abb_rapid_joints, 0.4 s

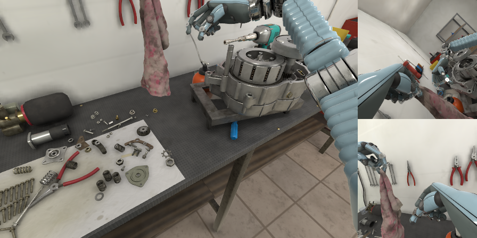R joints 70 58 -20 45 112 -75 -4, 678 -268 1183, -19 72 -67, 94 34 9, 15, tips 17 61 127, 16 116 128, 7 70 81, -9 63 72, -20 61 63. L joints 104 25 -34 39 98 -62 -37, 683 -122 1315, 24 -27 -93, -35 87 -34, 0, tips 18 -82 125, 17 -97 128, 6 -58 80, -9 -58 63, -21 -61 52. Torso joints 391. Head -19 41. Camera 126 -27 1356, 71 -24 -66, -32 -95 0
T_ROB_R: MoveAbsJ [70.2,58.4,-20.1,45.2,112.2,-74.8,-4.4], vmax, fine, tool0;
T_ROB_R: g_MoveTo 15.4;
T_ROB_R: Set_thumb [16.8,61.3,127.1];
T_ROB_R: Set_index [16.4,116.0,127.6];
T_ROB_R: Set_middle [6.6,70.3,81.3];
T_ROB_R: Set_ring [-9.2,63.2,72.3];
T_ROB_R: Set_little [-20.3,60.6,62.6];
T_ROB_L: MoveAbsJ [103.8,25.5,-34.4,39.4,97.9,-62.1,-37.1], vmax, fine, tool0;
T_ROB_L: g_MoveTo 0.0;
T_ROB_L: Set_thumb [17.7,-82.0,125.5];
T_ROB_L: Set_index [17.4,-96.8,128.1];
T_ROB_L: Set_middle [5.7,-58.4,80.3];
T_ROB_L: Set_ring [-9.5,-57.6,63.2];
T_ROB_L: Set_little [-21.1,-61.2,52.4];
Set_torso [390.9];
Set_head [-18.6,41.3];

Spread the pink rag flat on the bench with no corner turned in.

T_ROB_R: MoveAbsJ [71.4,56.8,-20.2,43.6,113.1,-77.1,-4.8], vmax, fine, tool0;
T_ROB_R: g_MoveTo 13.9;
T_ROB_R: Set_thumb [16.3,62.1,127.7];
T_ROB_R: Set_index [16.5,115.6,127.5];
T_ROB_R: Set_middle [7.3,68.7,81.5];
T_ROB_R: Set_ring [-9.7,62.7,72.0];
T_ROB_R: Set_little [-19.6,60.6,62.9];
T_ROB_L: MoveAbsJ [100.4,29.8,-34.2,49.2,102.3,-63.6,-46.8], vmax, fine, tool0;
T_ROB_L: Set_thumb [19.4,-102.3,116.4];
T_ROB_L: Set_index [22.4,-73.0,118.5];
T_ROB_L: Set_middle [6.4,-58.1,75.0];
T_ROB_L: Set_ring [-9.9,-57.6,62.8];
T_ROB_L: Set_little [-20.7,-60.9,52.7];
